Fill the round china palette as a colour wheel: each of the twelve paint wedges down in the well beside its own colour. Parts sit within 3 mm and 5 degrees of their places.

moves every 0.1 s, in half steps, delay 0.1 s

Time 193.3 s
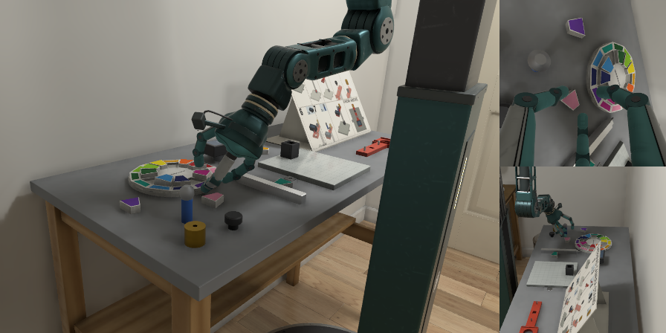C519 R484563427451580535516469594052t500466653i529517652m470517652e561494468

hold
R500500500500502500500
hold
hold
R500518510
R501534519
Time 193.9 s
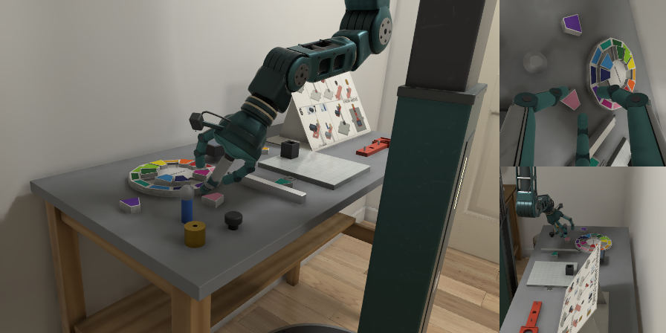C519 R484564427452580536521470593052t500466653i529517652m470517652e559494468

R500536517
R496526508
R496518501
R497512500
hold
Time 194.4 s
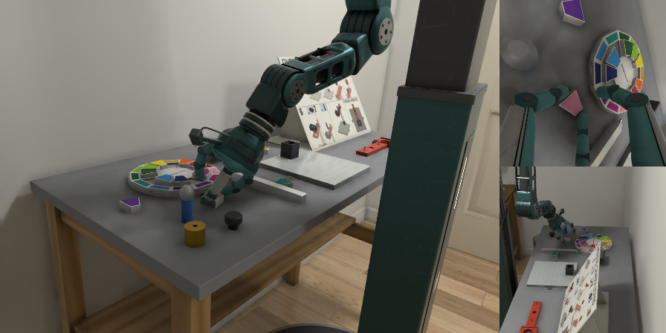C519 R483571430452580536521470593052t500466653i529517652m470517652e560494466

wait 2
R501500502t500506500i496498500m505497500
Rt500512500i491495500m510494500
Rt500512500i490494500m510494500
Rt500501500i499499500m501499500
Rt500502498i499499499m505497497
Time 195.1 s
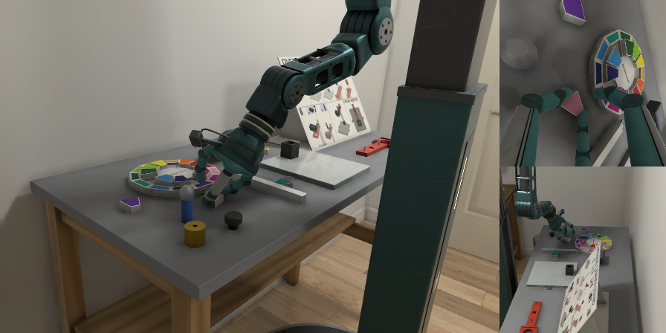C519 R483572430452580536520470593038t500473653i523513652m475515653e560494466

Rt500504497i498499498m507496496
R500496500t500508497i494497497m509495496
R500486500i495497498
R500480500501496502500m508496498
R497480500505486504500
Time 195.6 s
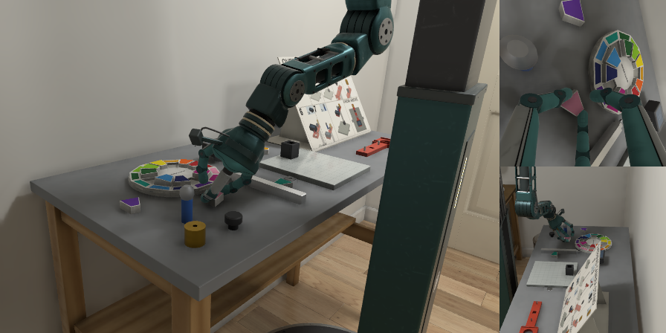C519 R483571430452580536520470593034t500472652i518510650m476514652e560494466

R494478502509476506500
R486472505512470506500
R476468507512466506500
R467466506513462505500
R461466508513462505500
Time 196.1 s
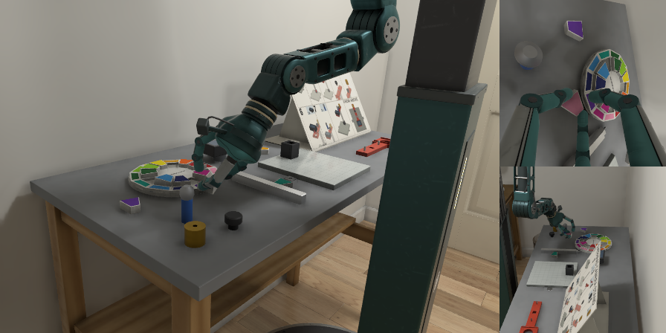C519 R480564431442575531502464593033t500473652i517510649m475514653e564493467

R454466508512462504500
R451468510510460503500
R446470511508460501500
R446472511508460501500
R446476511507460500500
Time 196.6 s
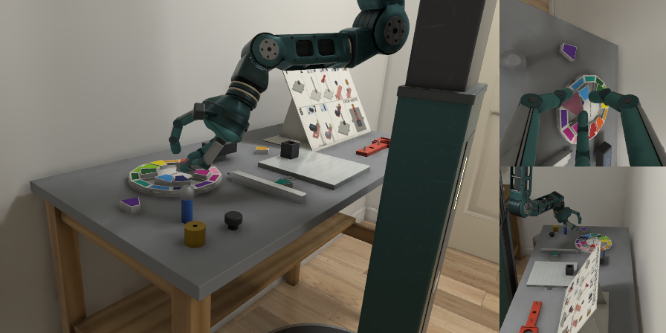C519 R468555433431571516472455585033t500473652i517510649m475514653e564494460

R448478510504460499500
R449482511503460500500
R450484513502460499500
R455488512502460499500
R458490513500460497500
